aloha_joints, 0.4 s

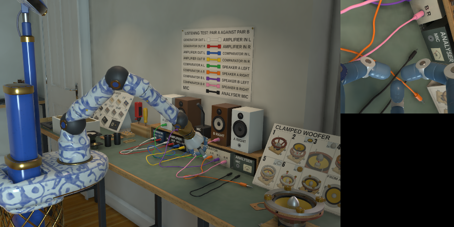R joints 77 46 43 101 15 16 -9, 556 -325 122, 66 6 -75, 45 -83 32, 15, tips 0 -18 131, 12 7 130, -12 7 130. Torso joints 527. Base. Camera -592 -1452 642, 63 75 -20, 77 -64 0
[1.339, 0.805, 0.742, 1.767, 0.267, 0.287, -0.164, 0.10, 0.000, -0.018, 0.131, 0.012, 0.007, 0.130, -0.012, 0.007, 0.130, 0.527, 0.000, 0.000, 0.000]

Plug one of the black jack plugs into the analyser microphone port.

[1.098, 0.949, 0.525, 1.368, 0.195, 0.512, -0.062, 0.14, 0.000, -0.018, 0.133, 0.015, 0.009, 0.133, -0.016, 0.009, 0.133, 0.527, 0.000, 0.000, 0.000]
